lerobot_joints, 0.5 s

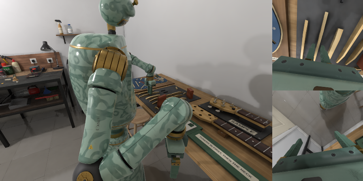R joints -16 39 18 142 155 165 138, 242 -361 86, -1 1 -100, 18 98 1, 110. L joints 35 72 -61 129 87 -93 -77, 301 316 26, -1 -1 -100, 34 -94 0, 19. Torso joints 383. Base. Camera 101 -662 511, 7 90 -42, 99 -10 -4
{"right_j1.pos": -16.1, "right_j2.pos": 38.7, "right_j3.pos": 18.0, "right_j4.pos": 141.7, "right_j5.pos": 154.6, "right_j6.pos": 164.8, "right_j7.pos": 138.3, "right_grip.pos": 100, "left_j1.pos": 34.9, "left_j2.pos": 72.3, "left_j3.pos": -61.3, "left_j4.pos": 128.7, "left_j5.pos": 86.8, "left_j6.pos": -92.7, "left_j7.pos": -77.4, "left_grip.pos": 17, "t1.pos": 382.9, "forward.pos": 0.0, "left.pos": 0.0, "turn_left.pos": 0.0}

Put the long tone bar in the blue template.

{"right_j1.pos": -16.1, "right_j2.pos": 38.7, "right_j3.pos": 18.0, "right_j4.pos": 141.7, "right_j5.pos": 154.6, "right_j6.pos": 164.8, "right_j7.pos": 138.3, "right_grip.pos": 100, "left_j1.pos": 34.1, "left_j2.pos": 71.6, "left_j3.pos": -61.6, "left_j4.pos": 127.6, "left_j5.pos": 85.2, "left_j6.pos": -91.7, "left_j7.pos": -78.1, "left_grip.pos": 17, "t1.pos": 382.9, "forward.pos": -0.1, "left.pos": 0.1, "turn_left.pos": 0.0}
